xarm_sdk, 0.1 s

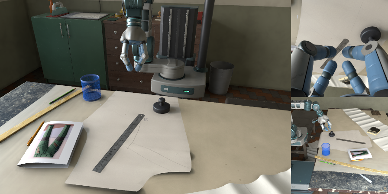R 450 -120 165, 40 9 -91, 39 89 25, 23, tips 0 -21 156, 20 0 156, 0 21 156, -20 0 156. Camera 1291 112 512, -85 -19 -49, -22 98 1
arm.set_servo_cartesian([450.1, -120.0, 165.1, 164.5, 18.6, 151.5])
arm.set_gripper_position(121)
arm.move_thumb(0.0, -21.2, 156.3)
arm.move_index(20.4, 0.0, 155.9)
arm.move_middle(0.0, 20.5, 155.7)
arm.move_ring(-20.1, 0.0, 156.1)

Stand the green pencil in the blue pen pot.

arm.set_servo_cartesian([443.7, -173.3, 166.9, 165.1, 20.2, 145.9])
arm.set_gripper_position(93)
arm.move_thumb(0.0, -20.9, 156.4)
arm.move_index(18.9, 0.0, 155.5)
arm.move_middle(0.0, 19.1, 155.3)
arm.move_ring(-18.4, 0.0, 155.5)
